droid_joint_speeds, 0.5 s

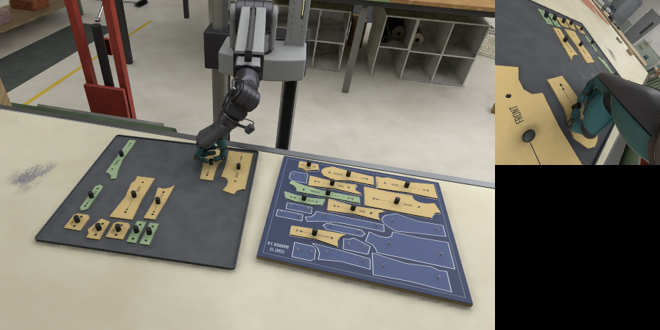R joints -5 80 32 -36 -68 77, 618 -50 12, 0 0 -100, 47 -88 0, 1, tips 17 33 104, 19 62 104, 7 36 87, -9 31 79, -18 32 70. Torso joints 599. Base. Camera 1451 154 685, -78 -8 -62, -14 99 4

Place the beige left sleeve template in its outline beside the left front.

[0.00, -0.01, 0.000, 0.00, 0.00, 0.00, 1.00, 0.000, 0.006, -0.002, 0.001, -0.007, -0.003, 0.000, -0.002, -0.005, 0.000, -0.001, -0.003, 0.001, -0.001, -0.004, 0.000, 0.000, 0.000, 0.000]
